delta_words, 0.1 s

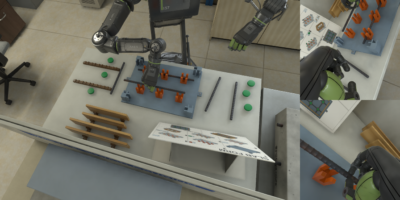R -62 832 484, -11 99 3, -29 0 -96, 0, tips 17 35 106, 19 56 108, 6 45 63, -10 43 56, -22 42 51. L 350 723 618, 0 100 0, 83 0 55, 12, tips 17 -28 107, 18 -66 108, 7 -43 74, -10 -40 66, -22 -39 60. Base. Camera 916, -8 89 44, 100 9 0

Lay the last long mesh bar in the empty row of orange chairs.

R down 7 near 1 tipright 1 close 1t503519489i504481485m500500500r500500500l501499501 L right 0 open 1t500500500i500500500m500500499r500500500l500500500 B500500500
